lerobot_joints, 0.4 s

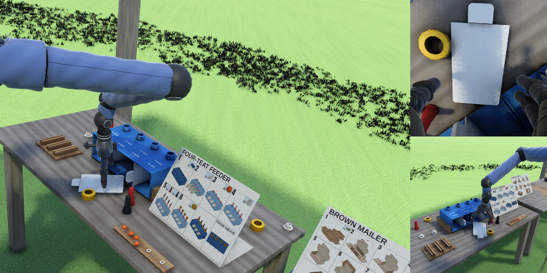R joints 82 48 -114 107 -59 -21 122, 685 -295 80, 13 -2 -99, 90 41 11, 132, tips 0 -78 177, 15 76 178, -15 76 178. Torso joints 886. Base. Camera -798 -1081 1093, 88 22 -43, 31 -94 14
{"j1.pos": 81.8, "j2.pos": 47.5, "j3.pos": -114.4, "j4.pos": 107.1, "j5.pos": -58.7, "j6.pos": -21.1, "j7.pos": 121.8, "grip.pos": 86, "thumb_x.pos": 0.0, "thumb_y.pos": -78.3, "thumb_z.pos": 176.6, "index_x.pos": 15.2, "index_y.pos": 75.8, "index_z.pos": 178.3, "middle_x.pos": -15.2, "middle_y.pos": 75.7, "middle_z.pos": 178.4, "t1.pos": 885.5, "forward.pos": 0.0, "left.pos": 0.0, "turn_left.pos": 0.0}

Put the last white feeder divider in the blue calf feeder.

{"j1.pos": 79.2, "j2.pos": 46.3, "j3.pos": -114.4, "j4.pos": 104.8, "j5.pos": -56.6, "j6.pos": -22.3, "j7.pos": 120.5, "grip.pos": 86, "thumb_x.pos": 0.0, "thumb_y.pos": -77.6, "thumb_z.pos": 176.7, "index_x.pos": 15.2, "index_y.pos": 76.2, "index_z.pos": 178.2, "middle_x.pos": -15.2, "middle_y.pos": 76.1, "middle_z.pos": 178.3, "t1.pos": 885.5, "forward.pos": 0.0, "left.pos": 0.0, "turn_left.pos": 0.0}
